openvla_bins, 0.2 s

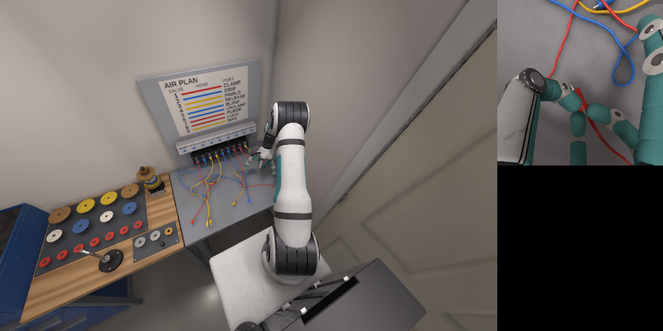R 76 16 1022, -19 82 55, 32 -47 82, 11, tips 0 -12 129, 90 -29 145, 11 11 131, -10 10 131, -89 -29 145. Base. Camera 880, 0 -64 -77

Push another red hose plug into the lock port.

114 118 126 127 153 175 0 128 128 128 128 128 128 128 128 128 128 128 128 128 128 128 128 128 128
